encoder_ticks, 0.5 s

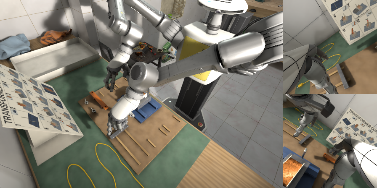R joints 121 65 -104 110 -94 58 -108, 583 -128 141, 0 4 -100, 100 4 0, 104, tips 9 -9 133, 26 111 135, 7 111 135, -11 44 71. L joints 126 39 -123 106 78 -48 103, 702 36 99, 0 0 -100, -100 -9 0, 74, tips 9 10 133, 16 -112 134, 7 -47 80, -11 -43 71. Torso joints 562. Base. Camera 844 303 602, -46 -49 -74, -75 66 3
3429,2789,860,3305,976,2709,817,104,9,-9,133,26,111,135,7,111,135,-11,44,71,3481,2492,649,3253,2935,1505,3217,74,9,10,133,16,-112,134,7,-47,80,-11,-43,71,562,0,0,2048

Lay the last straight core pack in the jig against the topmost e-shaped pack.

3403,2844,854,3163,1050,2703,583,104,9,-9,134,26,112,135,7,111,135,-11,44,70,3440,2463,645,3229,2883,1514,3259,74,9,10,133,16,-112,134,7,-47,80,-11,-43,72,563,0,0,2048
